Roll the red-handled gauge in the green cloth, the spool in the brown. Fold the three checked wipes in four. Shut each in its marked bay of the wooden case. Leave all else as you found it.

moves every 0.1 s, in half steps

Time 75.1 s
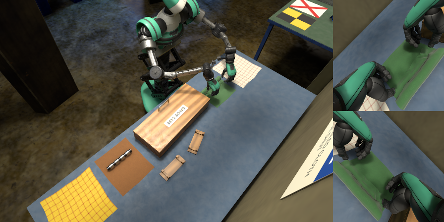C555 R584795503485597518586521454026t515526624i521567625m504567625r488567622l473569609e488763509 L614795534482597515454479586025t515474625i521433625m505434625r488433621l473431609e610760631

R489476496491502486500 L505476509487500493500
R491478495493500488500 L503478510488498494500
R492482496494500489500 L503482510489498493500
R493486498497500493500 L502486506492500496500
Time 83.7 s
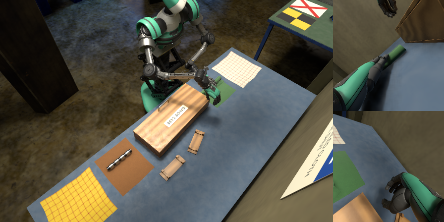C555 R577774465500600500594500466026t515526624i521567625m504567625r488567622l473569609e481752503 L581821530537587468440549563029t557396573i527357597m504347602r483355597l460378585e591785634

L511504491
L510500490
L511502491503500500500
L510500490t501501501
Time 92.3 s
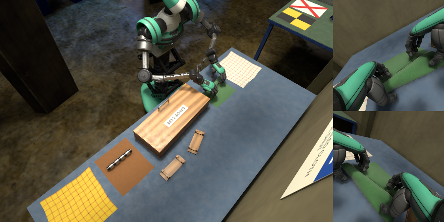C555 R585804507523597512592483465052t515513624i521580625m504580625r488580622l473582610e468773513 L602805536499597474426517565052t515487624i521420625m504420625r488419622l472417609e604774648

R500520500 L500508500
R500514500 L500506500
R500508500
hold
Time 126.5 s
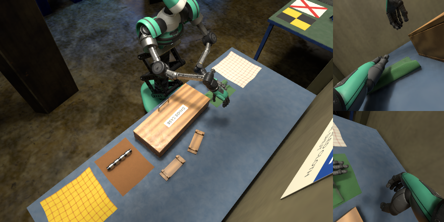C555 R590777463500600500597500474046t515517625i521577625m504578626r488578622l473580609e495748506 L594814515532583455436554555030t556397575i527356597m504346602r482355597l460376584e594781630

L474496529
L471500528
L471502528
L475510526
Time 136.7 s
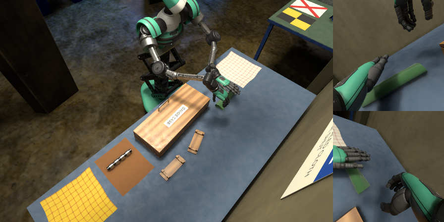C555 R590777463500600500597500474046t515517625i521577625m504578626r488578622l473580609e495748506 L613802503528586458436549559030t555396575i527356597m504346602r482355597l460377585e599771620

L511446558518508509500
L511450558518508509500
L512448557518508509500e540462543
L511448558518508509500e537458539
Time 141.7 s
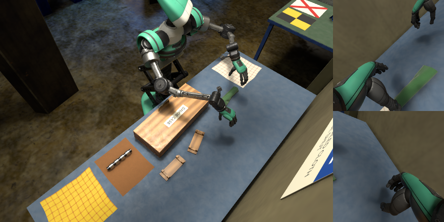C555 R595777427500600500597500474046t515517625i521577625m504578626r488578622l473580609e500748470 L624769507505600493442509581096t515512623i521394624m505393625r488393622l472397603e621749611

R494498502t500506500i500495500m500495500r500495500l500497500
R488496502501502502500t500507500l500491500
R477494503503504503500i500495500m500494500r500495500l500491500
R468492505501506504500t500506500i500495500m500494500r500495500l500496500
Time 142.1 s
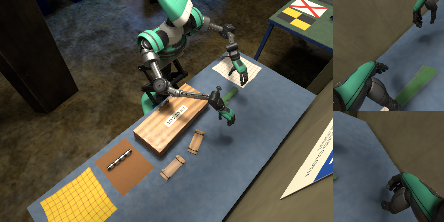C555 R592776428499600501596501473035t515523625i521572625m504573626r488573622l472572610e498749470 L624769507505600493442509581096t515512623i521394624m505393625r488393622l472397603e621749611

R454488506502506506500i500495500m500494500r500495500l500498500
R442484508503508507500t500506498i500497499m500498499r500496500
R432480508503510507500t500501500i500498500m500498500
R428482512505512509500
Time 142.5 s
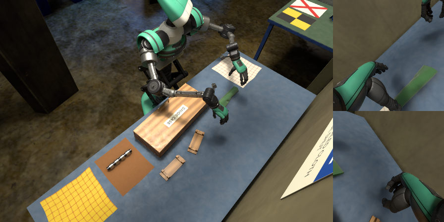C555 R581773430495600502594506468025t515528624i521568625m504568625r488568622l472570610e488750467 L624769507505600492442509581096t515512623i521394624m505393625r488393622l472397603e621749611

R425480512505512509500
R425480512505510509500t500499500
R426480511505510509500
R426480511506512511500
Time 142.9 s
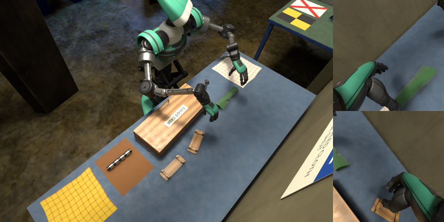C555 R566769432489599505591512461026t515526625i521567626m504567626r488568622l472570610e476750466 L624769507505600492442509581096t515512623i521394624m505393625r488393622l472397603e621749611

R426480511506512511500
R425482512506512508500
R424484515505512509500
R424484515506510511500e443482502
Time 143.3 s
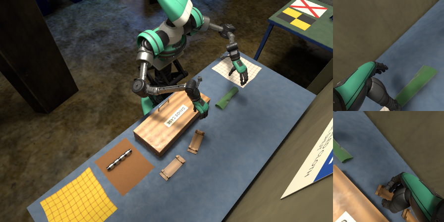C555 R550766435484598509586518453026t515526624i521567626m504567626r488568622l472570610e465749465 L624769507505600492442509581096t515512623i521394624m505393625r488393622l472397603e621749611

R425488519506510511500
R425492522506512511500
R427500528506512508500
R429502529505510506500
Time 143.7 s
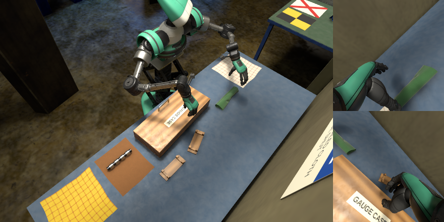C555 R535764439479597514581525447026t515526624i521567626m504567626r488568622l472570610e452745467 L624769507505600492442509581096t515512623i521394624m505393625r488393622l472397603e621749611

R430506534505508506500
R432510537505506506500
R435516540505506506500
R439518542505508506500
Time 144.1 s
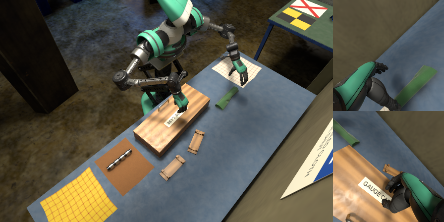C555 R521766447475595517577530444026t515526624i521567626m504567626r488568622l472570610e436738473 L624769507505600492442509581096t515512623i521394624m505393625r488393622l472397603e621749611

R440520543507508505500
R440520543507506505500
R442520539504506505500e446406557
R448518537504506505500
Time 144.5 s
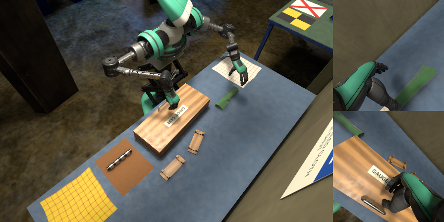C555 R508771456473594521573535441026t515526624i521567626m504567626r488568622l472570610e422719483 L624769508505600492442509581096t515512623i521394624m505393625r488393622l472397603e621749611

R457514530504506502500
R466510522504504502500
R477506516
R485504510501502502500
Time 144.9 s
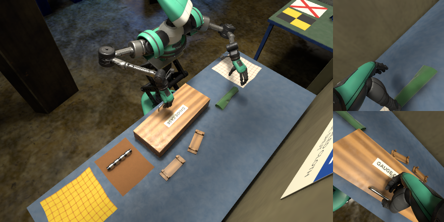C555 R501773461472593524571537440026t515526624i521567626m504567626r488568622l472570610e417710491 L624769508505600492442509581096t515512623i521394624m505393625r488393622l472397603e621749611

R494502505
hold
hold
hold
hold
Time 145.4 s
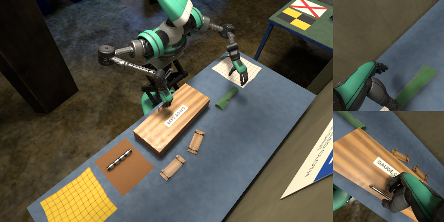C555 R500773462472593525570538439026t515526624i521567626m504567626r488568622l472570610e417709492 L624769507505600493442509581096t515512623i521394624m505393625r488393622l472397603e621749611

R500502500
R501504502
R501508504
R502512506
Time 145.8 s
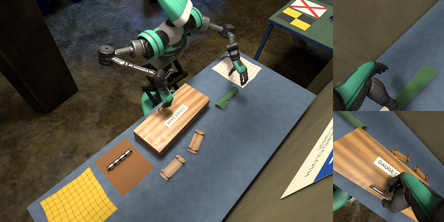C555 R500774462472593525570538439026t515526624i521567626m504567626r488568622l472570610e417709492 L624769507505600493442509581096t515512623i521394624m505393625r488393622l472397603e621749611

R501516507
R501518507
R501520507
R503520507
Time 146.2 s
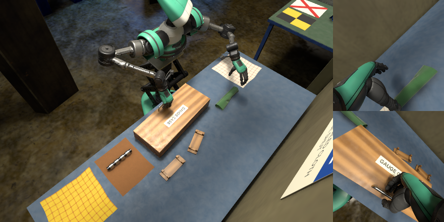C555 R501778463472593525570538439026t515526624i521567626m504567626r488568622l472570610e417709491 L624769508505600493442509581096t515512623i521394624m505393625r488393622l472397603e621749611

R503520507
R501518507
R499520506
R498520504
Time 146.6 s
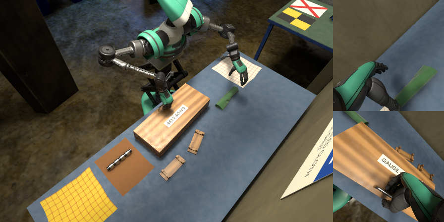C555 R501783465472593525570538439026t515526624i521567626m504567626r488568622l472570610e418710491 L624769508505600492442509581096t515512623i521394624m505393625r488393622l472397603e621749611

R498518504
R498514501
R498512501
hold
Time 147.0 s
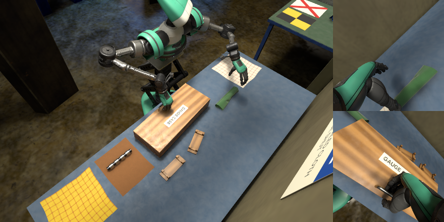C555 R500786465472593525570538439026t515526624i521567626m504567626r488568622l472570610e418710490 L624769507505600493442509581096t515512623i521394624m505393625r488393622l472397603e621749611

R500502500
R500500500
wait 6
Rt500503500i500497500m500497500r500497500l500497500
Rt500505500i500495500m500494500r500495500l500495500
Rt500505500i500494500r500495500l500495500
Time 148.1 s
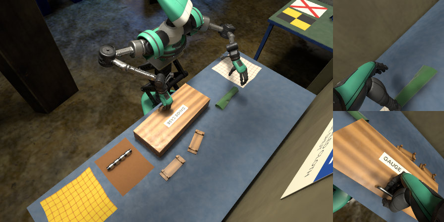C555 R501786465472593525570538439019t515529625i521564626m504563626r488565622l472567610e418710490 L624769507505600493442509581096t515512623i521394624m505393625r488393622l472397603e621749611

Rt500505500i500494500m500494500r500495500l500494500
Rt500505500i500494500m500494500r500495500l500494500
Rt500505500i500494500m500494500r500495500l500494500
Rt500505500i500494500m500494500r500494500l500494500
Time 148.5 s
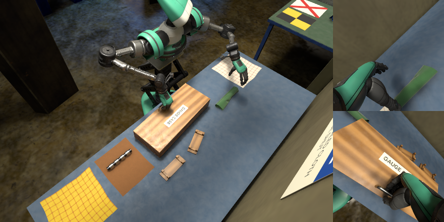C555 R501786465472593525570538439006t515535625i521557626m504556626r488559622l472560610e418710490 L624769507505600493442509581096t515512623i521394624m505393625r488393622l472397603e621749611

Rt500505500i500494500m500494500r500494500l500494500
Rt500505500i500494500m500495500r500494500l500494500
Rt500505500r500495500
Rt500503499m500499499l501498499
